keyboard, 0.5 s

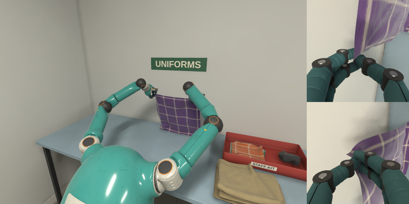R 303 382 1184, 39 57 72, -27 82 -50, 0, tips 0 -3 146, 12 1 147, -12 6 147. L -4 383 1340, 38 57 73, -27 82 -51, 0, tips 0 4 146, 12 -5 147, -12 -2 147. Base. Camera 735, -1 32 95, 100 3 0

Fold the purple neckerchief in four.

R> a30 f36 s57 k5 j3 L> a30 f36 s57 k5 j3
